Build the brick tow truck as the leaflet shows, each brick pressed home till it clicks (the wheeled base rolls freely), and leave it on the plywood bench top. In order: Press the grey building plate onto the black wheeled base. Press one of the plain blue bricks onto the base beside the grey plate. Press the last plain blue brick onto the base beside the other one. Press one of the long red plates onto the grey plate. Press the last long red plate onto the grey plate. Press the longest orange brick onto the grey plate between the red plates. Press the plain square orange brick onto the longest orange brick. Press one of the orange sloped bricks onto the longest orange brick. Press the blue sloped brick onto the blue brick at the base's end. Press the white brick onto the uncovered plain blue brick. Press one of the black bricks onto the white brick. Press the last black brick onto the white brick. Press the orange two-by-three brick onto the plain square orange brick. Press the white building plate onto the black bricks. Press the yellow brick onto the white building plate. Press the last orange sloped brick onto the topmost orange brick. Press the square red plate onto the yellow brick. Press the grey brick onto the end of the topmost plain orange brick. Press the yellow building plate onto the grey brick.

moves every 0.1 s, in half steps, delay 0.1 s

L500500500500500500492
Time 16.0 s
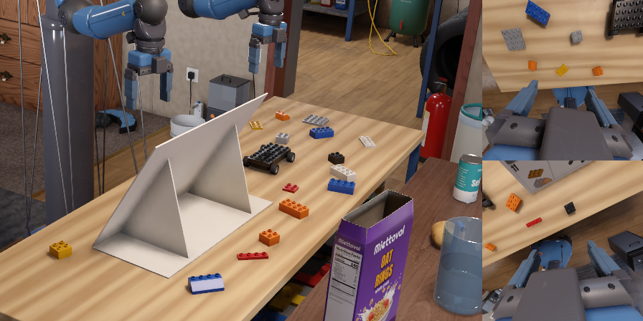C523 R457664702500600500430500428094e405626759 L531664792500600500430500428094e476630844

L502502508499500498500
L510506520498498497500
L518514541499496498500
L526522563501494502500
L533526578501492502500
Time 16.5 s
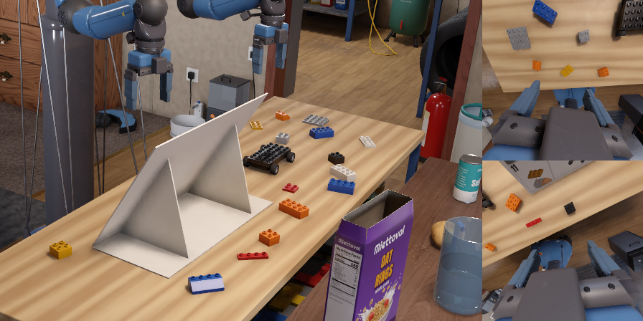C523 R457664702500600500430500428094e405626759 L533666798501600499432500427086e475631847

L536528583501492502500
L532526576501492502500
L526522563500494500500
L519516547502496499500
L511510531502496499500
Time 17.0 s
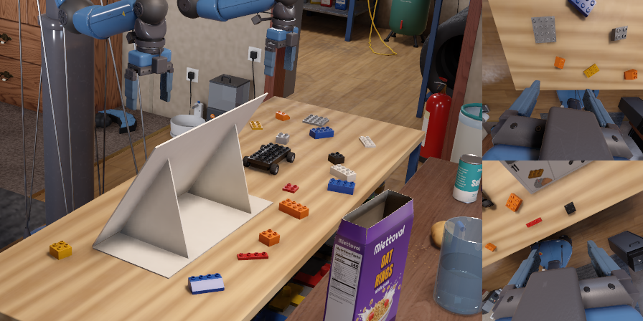C523 R457664702500600500430500428094e405626759 L542673818500600499437499423086e474633855

L507504515
hold
hold
L500500500
B501499500
B504496500
